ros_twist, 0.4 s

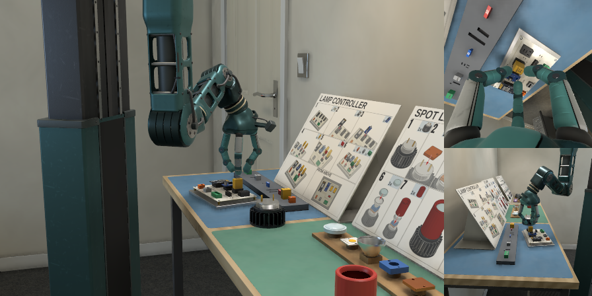R 143 290 87, -3 -2 -100, -74 -67 4, 26, tips 0 -21 152, 18 11 152, -18 11 152. Base. Camera 508 -1041 378, -29 94 -17, 96 29 -1

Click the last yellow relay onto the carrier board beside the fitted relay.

twist: {linear: {x: 0.015, y: -0.002, z: 0.002}, angular: {x: 0.02, y: -0.02, z: -0.02}}
gripper: {position: 0.028}
thumb: {thumb_x: 0.000, thumb_y: -0.002, thumb_z: 0.000}
index: {index_x: 0.005, index_y: 0.003, index_z: -0.001}
middle: {middle_x: -0.005, middle_y: 0.003, middle_z: -0.001}
cmd_vel: {linear: {x: 0.000, y: 0.000}, angular: {z: 0.000}}
